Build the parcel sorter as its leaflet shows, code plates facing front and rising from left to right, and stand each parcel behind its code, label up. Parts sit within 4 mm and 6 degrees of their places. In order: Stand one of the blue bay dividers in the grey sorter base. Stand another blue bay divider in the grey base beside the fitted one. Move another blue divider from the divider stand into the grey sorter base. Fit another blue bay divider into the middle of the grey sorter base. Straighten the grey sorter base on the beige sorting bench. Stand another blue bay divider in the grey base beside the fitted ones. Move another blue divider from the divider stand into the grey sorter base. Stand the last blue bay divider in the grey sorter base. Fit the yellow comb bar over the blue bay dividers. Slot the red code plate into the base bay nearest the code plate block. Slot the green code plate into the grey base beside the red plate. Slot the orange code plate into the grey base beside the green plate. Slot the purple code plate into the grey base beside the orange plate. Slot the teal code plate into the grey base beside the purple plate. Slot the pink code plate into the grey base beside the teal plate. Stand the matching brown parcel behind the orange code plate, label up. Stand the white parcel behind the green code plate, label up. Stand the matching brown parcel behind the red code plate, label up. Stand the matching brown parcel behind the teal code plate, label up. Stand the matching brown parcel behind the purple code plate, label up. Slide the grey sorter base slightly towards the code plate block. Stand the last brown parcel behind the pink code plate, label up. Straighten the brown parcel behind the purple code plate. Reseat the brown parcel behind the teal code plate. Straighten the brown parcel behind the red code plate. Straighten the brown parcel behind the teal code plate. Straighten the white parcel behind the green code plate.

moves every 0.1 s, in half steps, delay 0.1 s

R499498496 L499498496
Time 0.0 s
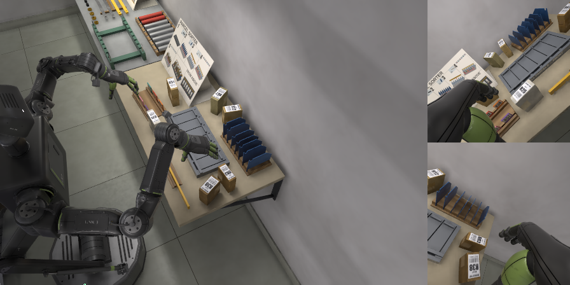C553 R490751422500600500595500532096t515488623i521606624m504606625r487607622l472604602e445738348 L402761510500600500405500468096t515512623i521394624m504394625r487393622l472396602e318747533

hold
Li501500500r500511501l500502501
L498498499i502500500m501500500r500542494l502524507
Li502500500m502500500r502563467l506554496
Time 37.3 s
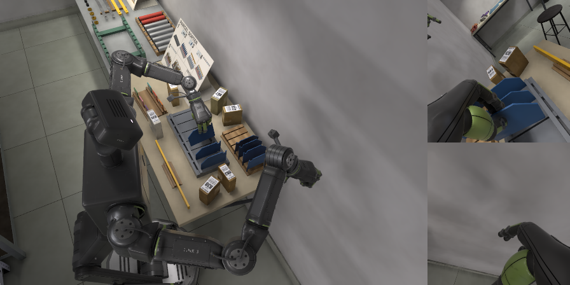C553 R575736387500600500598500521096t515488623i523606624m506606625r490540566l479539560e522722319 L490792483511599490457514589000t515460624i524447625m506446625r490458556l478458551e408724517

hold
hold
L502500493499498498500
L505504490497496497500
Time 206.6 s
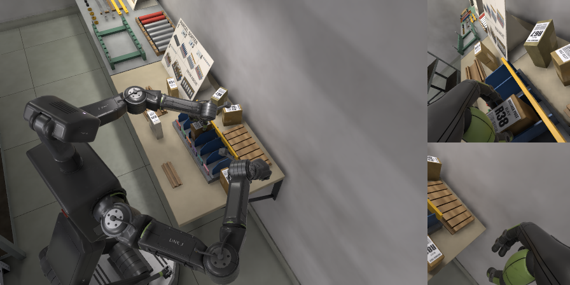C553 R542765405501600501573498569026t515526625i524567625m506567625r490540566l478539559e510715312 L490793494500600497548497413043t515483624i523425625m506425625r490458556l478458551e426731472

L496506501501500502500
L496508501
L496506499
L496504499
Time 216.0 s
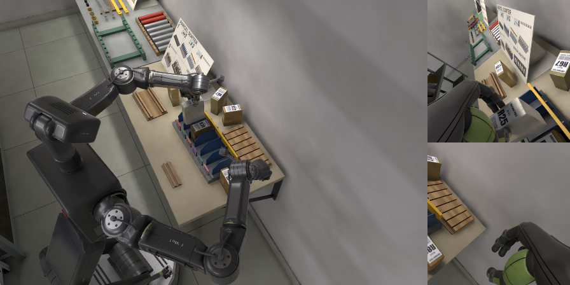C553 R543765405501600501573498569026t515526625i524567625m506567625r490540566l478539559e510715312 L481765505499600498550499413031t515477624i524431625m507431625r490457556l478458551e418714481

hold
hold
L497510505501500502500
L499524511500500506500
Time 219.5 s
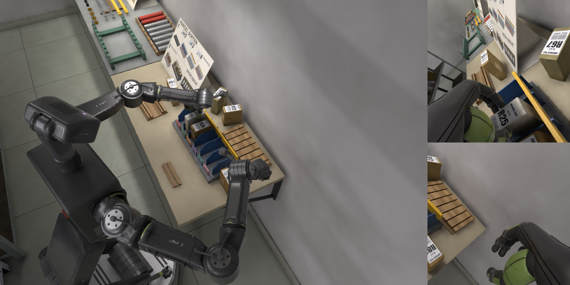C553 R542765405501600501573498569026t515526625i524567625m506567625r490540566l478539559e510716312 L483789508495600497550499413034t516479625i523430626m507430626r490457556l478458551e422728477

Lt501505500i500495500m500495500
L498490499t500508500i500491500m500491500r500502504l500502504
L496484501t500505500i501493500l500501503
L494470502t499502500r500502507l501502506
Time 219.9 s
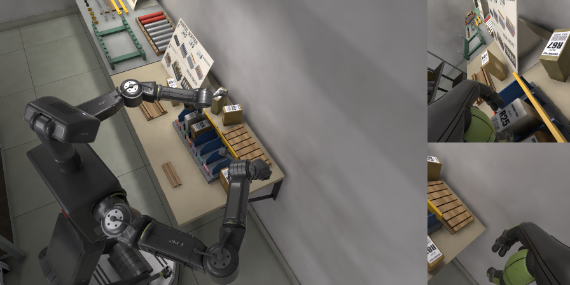C553 R542765405501600501573498569026t515526625i524567625m506567625r490540566l478539559e510716312 L483787508496600497550499413048t516486625i523422626m507422626r490459559l478460553e422727477

L490458507500504500500l501501503
L466468527500522500500t499499500r500500504l500500502
L438484550502540499500r500500502l500500502e414472576
L418494567501550498500r500500502e383470583
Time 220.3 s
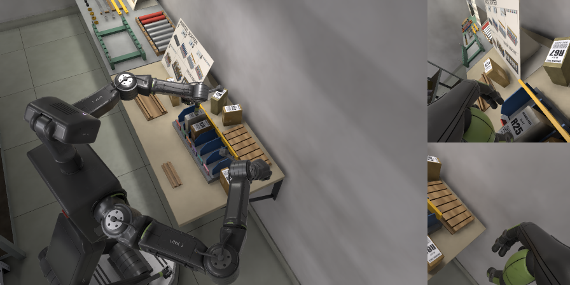C553 R543764405501600501573498569026t515526625i524567625m506567625r490540566l478539559e510715312 L474781516496600499531501405049t515485625i524421626m507421626r490459564l478461557e411721487

L411498573501556498500r500500502l501501502
L409502573501558498500l500500502
L411500571501558498500
L411500571501558498500l500500501
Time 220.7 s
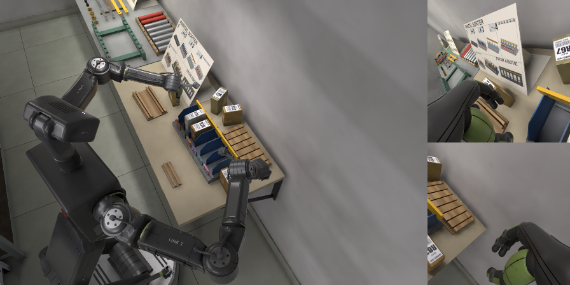C553 R542764406501600501573498569026t515526625i524567625m506567625r490540566l478539559e510715311 L454781532498600502487502401049t515485625i524421626m507421626r490459566l478461560e380718501

L411500573501556498500e367504515
L410500575501556498500e375502502
L412500575501558498500e389508494
L418500567501554496500e411510489
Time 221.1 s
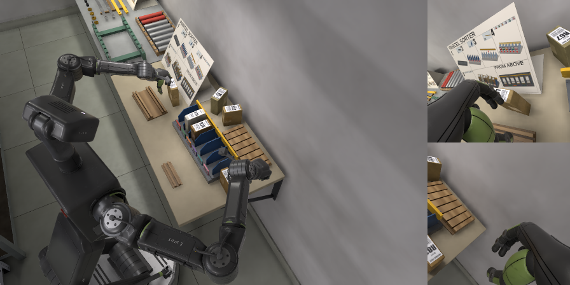C553 R542764406501600501573498569026t515526625i524567625m506567625r490540566l478539559e510715312 L435781549502600503446504416049t515485625i524421626m507421626r490459566l478461560e352719502

L428498559501546498500e436508488
L447498545501536498500
L465498529501524498500
L481498514502512499500
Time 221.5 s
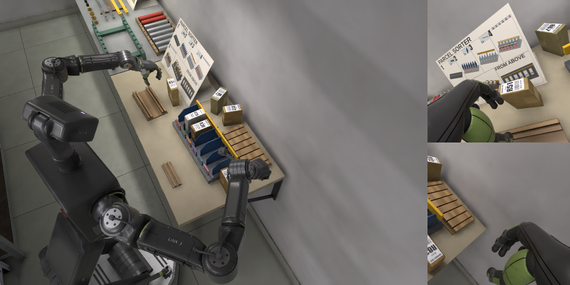C553 R542764406501600501573498569026t515526625i524567625m506567625r490540566l478539559e510715312 L425781558505600504428506430049t515485625i524421626m507421626r490459566l478461560e342721500

hold
hold
hold
hold
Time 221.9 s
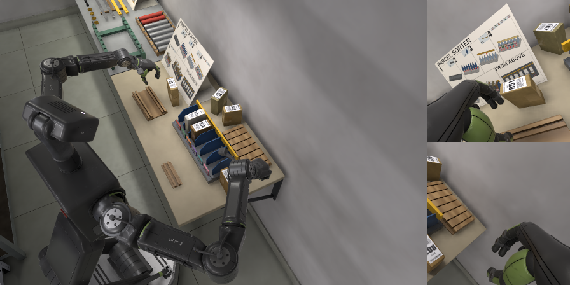C553 R542764406501600501573499569026t515526625i524567625m506567625r490540566l478539559e510715312 L425781558505600504428506431049t515485625i524421626m507421626r490459566l478461560e341721500

hold
L501498496
hold
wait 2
L499498498498502501500 B501500498
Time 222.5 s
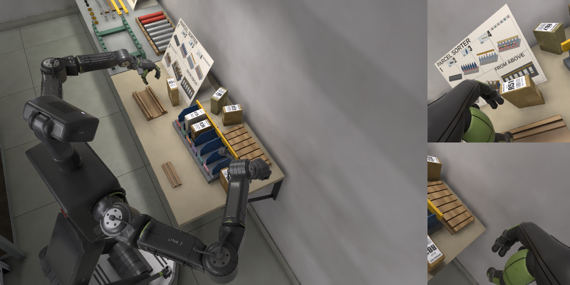C553 R542764406501600501573498569026t515526625i524567625m506567625r490540566l478539559e510715312 L425781558505600504428506431049t515485625i524421626m507421626r490459566l478461560e341721500

B503500489
L501498498500500500500 B506500476
B510501461
B514501449
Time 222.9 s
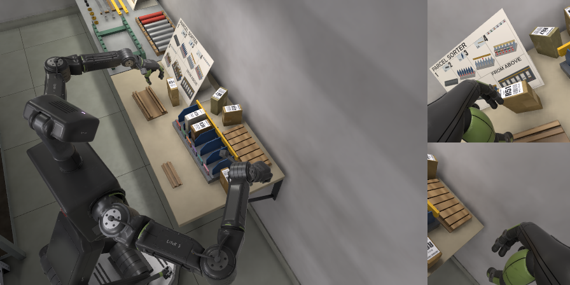C553 R544764399501600501576498565026t515526625i524567625m506567625r490540566l478539559e507715306 L435781557506600503424506435049t515485625i524421626m507421626r490459566l478461560e352721505

B516500440
B518500434
B519501430
B519501428
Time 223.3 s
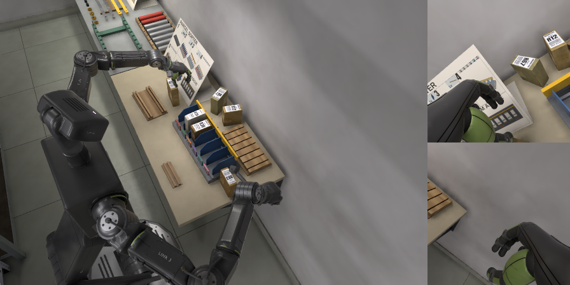C553 R552765375501600501587499549026t515526625i524567625m506567625r490540566l478539559e496715290 L475782551506600502413506451049t515485625i524421626m507421626r490459566l478461560e385721516

B518500430
B517500436
B515500445
B512500455
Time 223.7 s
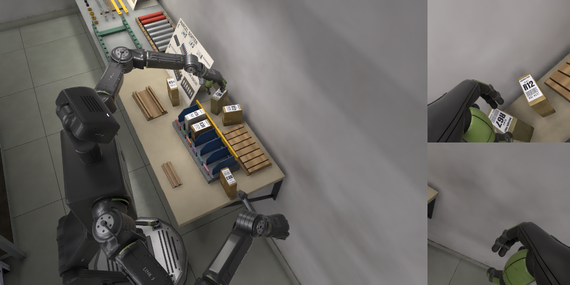C553 R554764348501600501595499530026t515526625i524567625m506567625r490540566l478539559e482715276 L515782535506600501405506470049t515485625i524421626m507421626r490459566l478461560e418721520

B509500467
B505501481
hold
hold
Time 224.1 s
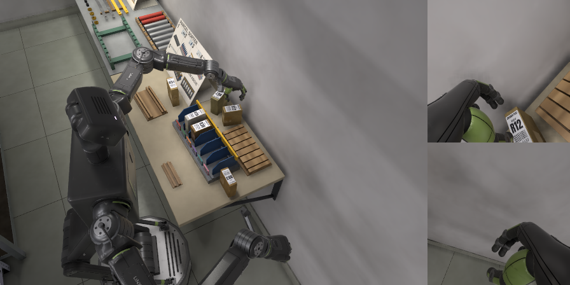C553 R554765336501600501598499522026t515526625i524567625m506567625r490540566l478539559e477715272 L531782526506600500403506478049t515485625i524421626m507421626r490459566l478461560e429721520

hold
hold
hold
hold
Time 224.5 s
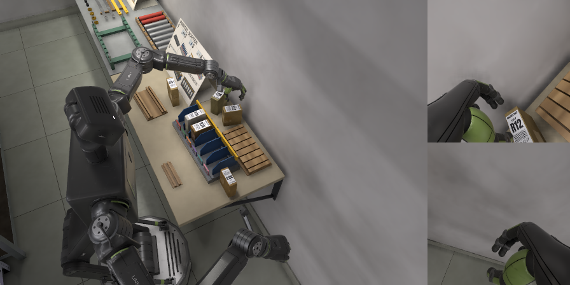C553 R553764336502600500597498522026t515526625i524567625m506567625r490540566l478539559e477715272 L530781527506600500403506478049t515485625i524421626m507421626r490459566l478461560e429721520

hold
hold
hold
hold
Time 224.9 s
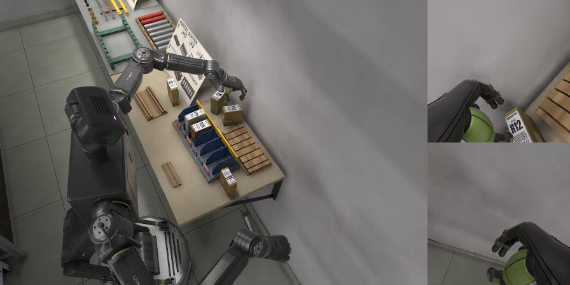C553 R553764336501600500597498522026t515526625i524567625m506567625r490540566l478539559e477715272 L530782527506600500403506478049t515485625i524421626m507421626r490459566l478461560e429721520

L493506506t500509500i500491500m500491500
L489514512t500521500i500479500m500480500
L487518512500498500500t500526498i500476499m500475499
L490518507
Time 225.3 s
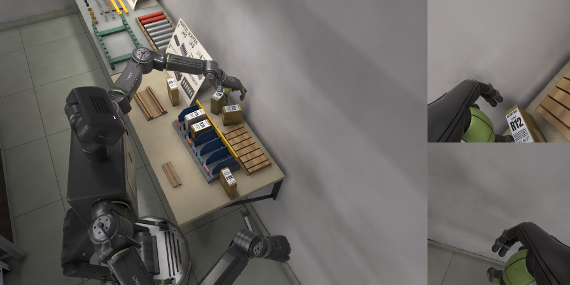C553 R553764336501600500597498522026t515526625i524567625m506567625r490540566l478539559e477715272 L529784528506600500403506478078t515500626i524406626m507407626r490459566l478461560e428722520

L493518504i500493498
L496516501
L499510498
hold
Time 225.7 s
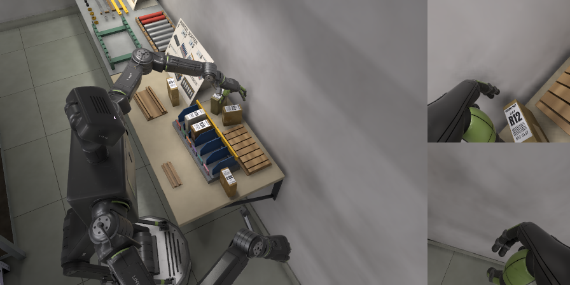C553 R553764336501600500597498522026t515526625i524567625m506567625r490540566l478539559e477715272 L528788529506600500403506477096t515512623i524394624m507394625r490459566l478461560e428724520

hold
L498496499
hold
hold
hold
L498496501
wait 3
Lt500506498i497496499m497495500r499500497l500500497
hold
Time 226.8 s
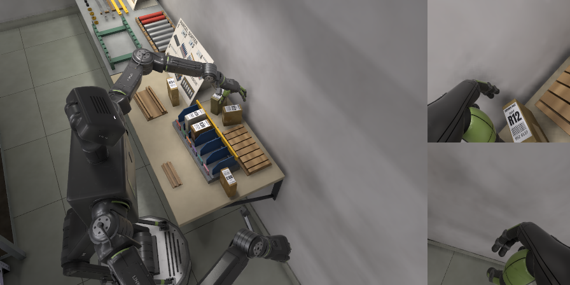C553 R553764336501600500597498522026t515526625i524567625m506567625r490540566l478539559e477715272 L528788530506600500403506477096t515512623i524394624m507394625r490459566l478461560e428724520

Li498496498m498495499r500501497
Li500496498m500496499r500501498l501501498
Li500497499r500501498
Li500501500m500499500r500501498l501501498
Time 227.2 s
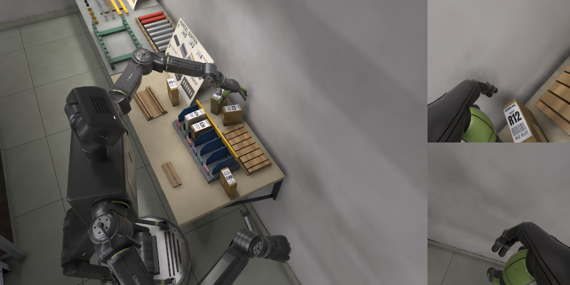C553 R553764336501600500597498522026t515526625i524567625m506567625r490540566l478539559e477715272 L528788530506600500403506477096t515518621i522388621m504387624r490460562l479462556e428724520

Li500501500r500501498
Li500499500r500501498
Li500502501r500501498
Li500502501
Li501500500
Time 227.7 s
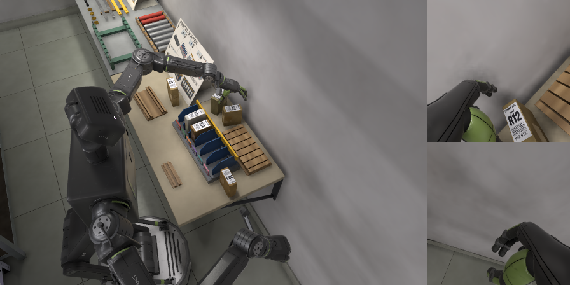C553 R553764336501600500597498522026t515526625i524567625m506567625r490540566l478539559e477715272 L528788530506600500403506477096t515518621i522389622m504387624r490462559l479462554e428724520

Li500499500
L499500496
L500514492i500499500
L501530489502502499500i500498499
L501540489
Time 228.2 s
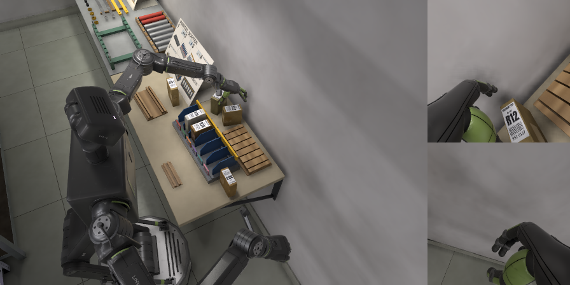C553 R553764336501600500597498522026t515526625i524567625m506567625r490540566l478539559e477715272 L528792528506600501403506477096t515518621i522389622m504387624r490462559l479462554e429725520

L500542492
L499536496
L499528498499502498500
L497514497
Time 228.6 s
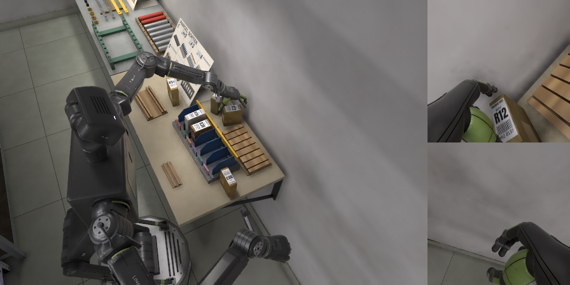C553 R553764336501600500597499522026t515526625i524567625m506567625r490540566l478539559e477715272 L529800528506600501403506478096t515518621i522389622m504387624r490462559l479462554e431728519

hold
L498498499
hold
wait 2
Lt500490503i502510503m502512501r500498507l500499505
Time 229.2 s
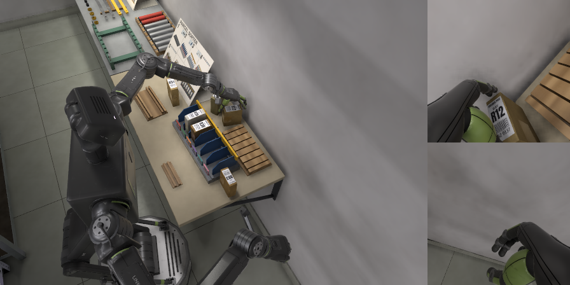C553 R553764336501600500597498522026t515526625i524567625m506567625r490540566l478539559e477715272 L529801528507600501403507478096t515518621i522389622m504387624r490462559l479462555e431728519

hold
hold
Li501499500m501505500
Lt501496502m500505500
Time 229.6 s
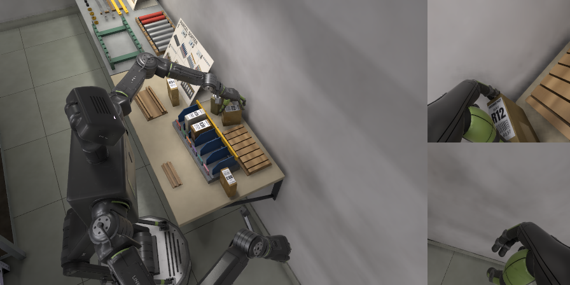C553 R553764336501600500597498522026t515526625i524567625m506567625r490540566l478539559e477715272 L529801528507600501403507478096t514512623i524398625m506400625r490460566l479461559e431728519

Lm500505500
Lt500493502i500501500m500502500
Lt500488503i499504501m500505501r500499498l500499498
Lt499483504i499506502m500508501r500500497l501500497
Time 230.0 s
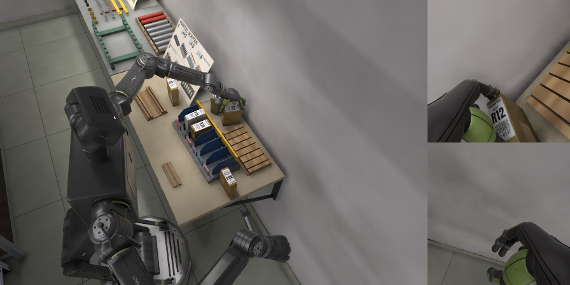C553 R553764336501600500597498522026t515526625i524567625m506567625r490540566l478539559e477715272 L529801528507600501403507478095t515509624i524398626m506401625r490460565l478461558e431728519

Lr500500497l501499497
L498486499i500505501r500500497l501499497
L496464501500498500500r500500497
L487436506500496500500m500509500r500500497l500500498e477474507
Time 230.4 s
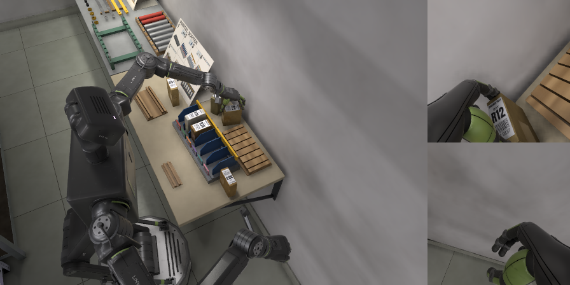C553 R554764336501600500597499522026t515526625i524567625m506567625r490540566l478539559e477715272 L528796528507600501403507478093t514507624i524398625m506400626r490460561l479460555e430727519

L468412512500492500500t500487503r500500497l500500498
L454398514502488499500
L448392516502488501500r500499497l500499498
L441396518501488502500
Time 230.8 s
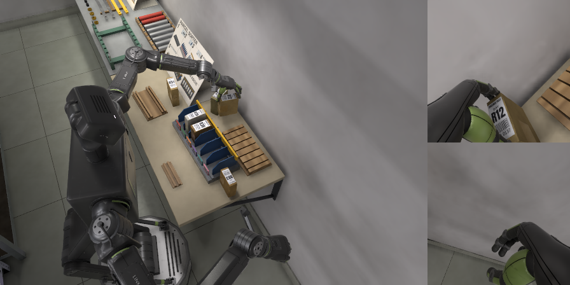C553 R553764336501600500597498522026t515526625i524567625m506567625r490540566l478539559e477715272 L520777531506600502405507471093t514508624i524399625m506400626r490460558l479460553e418721522

L429410519500486500500
L410438514500486500500i500506502r500499499l500499499
L394470503499486502500
L388490481501486502500e400530488
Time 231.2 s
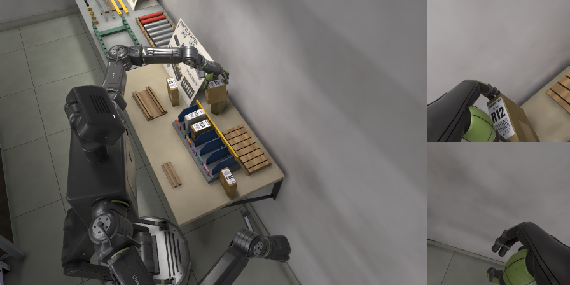C553 R553764336501600500597499522026t515526625i524567625m506567625r490540566l478539559e477715272 L500764534506600503408506461093t514508624i524398626m506400626r490459557l478458551e399723522

L391496458500488500500t499487503r499499499e402536479
L401498442500488500500e415532475
L414496436499490502500e430528475
L436504448499492502500
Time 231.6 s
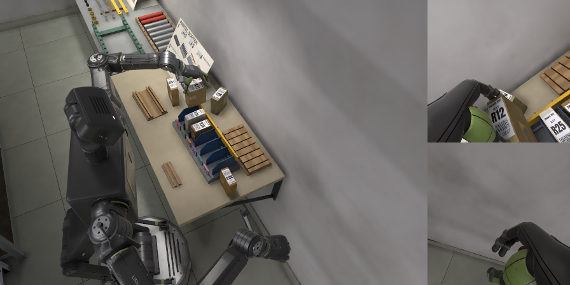C553 R553764336502600500597498522026t515526625i524567625m506567625r490540566l478539559e478715272 L477764521505600504413507452093t514508624i524399626m506400626r490458556l478458551e380730517

L464516469
L483518484
hold
L498500499
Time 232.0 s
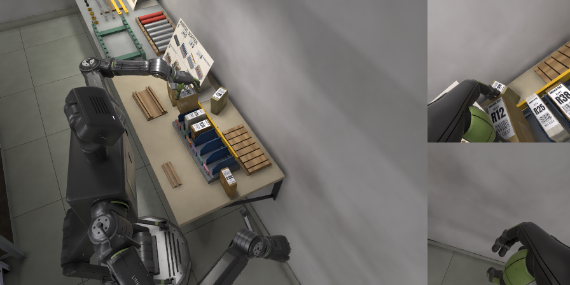C553 R553764336501600500597499522026t515526625i524567625m506567625r490540566l478539559e478715272 L473768519505600503413506451093t514508624i524399626m506400626r490458556l478458551e375732515

hold
hold
L499512496496498495500
L499530496493496492500
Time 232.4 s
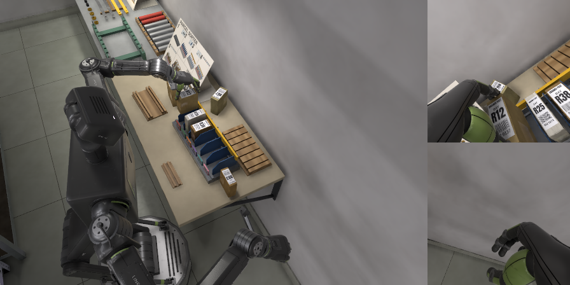C553 R553764336501600500597499522026t515526625i524567625m506567625r490540566l478539559e478715272 L474770518507600502414507450093t514508624i524399626m506400626r490458556l478458551e374732514

L497550497494498495500
L499562498t501488502r500499500
L502566499e502502501
L506562500e512504505
